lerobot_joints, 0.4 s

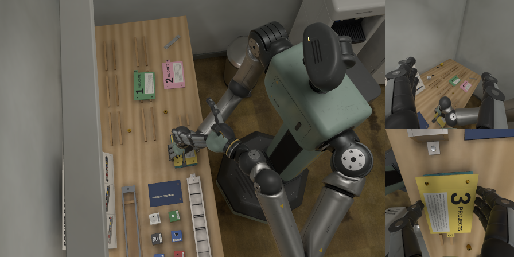R joints 4 6 -26 94 63 -99 -17, 440 -177 48, 0 2 -100, 95 -32 -1, 99, tips 0 -61 145, 23 56 146, 0 55 147, -23 55 147. L joints 73 36 -50 138 -50 -18 -160, 423 -107 622, 31 -92 -24, -94 -33 4, 126, tips 0 76 145, 23 -74 147, 0 -74 147, -23 -74 147. Torso joints 906. Base. Camera 626 278 1758, -15 -30 -94, -88 47 -1
{"right_j1.pos": 3.8, "right_j2.pos": 6.2, "right_j3.pos": -26.3, "right_j4.pos": 94.3, "right_j5.pos": 62.8, "right_j6.pos": -99.3, "right_j7.pos": -17.5, "right_grip.pos": 79, "right_thumb_x.pos": 0.0, "right_thumb_y.pos": -61.3, "right_thumb_z.pos": 145.2, "right_index_x.pos": 23.0, "right_index_y.pos": 56.2, "right_index_z.pos": 146.5, "right_middle_x.pos": 0.0, "right_middle_y.pos": 55.5, "right_middle_z.pos": 146.5, "right_ring_x.pos": -23.0, "right_ring_y.pos": 55.0, "right_ring_z.pos": 146.6, "left_j1.pos": 73.4, "left_j2.pos": 36.2, "left_j3.pos": -49.6, "left_j4.pos": 137.6, "left_j5.pos": -49.9, "left_j6.pos": -17.8, "left_j7.pos": -159.9, "left_grip.pos": 100, "left_thumb_x.pos": 0.0, "left_thumb_y.pos": 75.7, "left_thumb_z.pos": 144.9, "left_index_x.pos": 23.0, "left_index_y.pos": -74.1, "left_index_z.pos": 146.5, "left_middle_x.pos": 0.0, "left_middle_y.pos": -74.1, "left_middle_z.pos": 146.5, "left_ring_x.pos": -23.0, "left_ring_y.pos": -74.1, "left_ring_z.pos": 146.5, "t1.pos": 905.8, "forward.pos": 0.0, "left.pos": 0.0, "turn_left.pos": 0.0}

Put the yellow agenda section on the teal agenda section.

{"right_j1.pos": 3.6, "right_j2.pos": 5.7, "right_j3.pos": -25.8, "right_j4.pos": 93.8, "right_j5.pos": 62.7, "right_j6.pos": -98.6, "right_j7.pos": -17.9, "right_grip.pos": 67, "right_thumb_x.pos": 0.0, "right_thumb_y.pos": -33.0, "right_thumb_z.pos": 145.5, "right_index_x.pos": 23.0, "right_index_y.pos": 39.3, "right_index_z.pos": 146.7, "right_middle_x.pos": 0.0, "right_middle_y.pos": 39.7, "right_middle_z.pos": 146.8, "right_ring_x.pos": -23.0, "right_ring_y.pos": 42.3, "right_ring_z.pos": 147.0, "left_j1.pos": 73.4, "left_j2.pos": 36.2, "left_j3.pos": -49.6, "left_j4.pos": 137.5, "left_j5.pos": -49.9, "left_j6.pos": -17.8, "left_j7.pos": -159.9, "left_grip.pos": 100, "left_thumb_x.pos": 0.0, "left_thumb_y.pos": 75.8, "left_thumb_z.pos": 144.9, "left_index_x.pos": 23.0, "left_index_y.pos": -74.1, "left_index_z.pos": 146.5, "left_middle_x.pos": 0.0, "left_middle_y.pos": -74.1, "left_middle_z.pos": 146.5, "left_ring_x.pos": -23.0, "left_ring_y.pos": -74.1, "left_ring_z.pos": 146.5, "t1.pos": 905.8, "forward.pos": 0.0, "left.pos": 0.0, "turn_left.pos": 0.0}
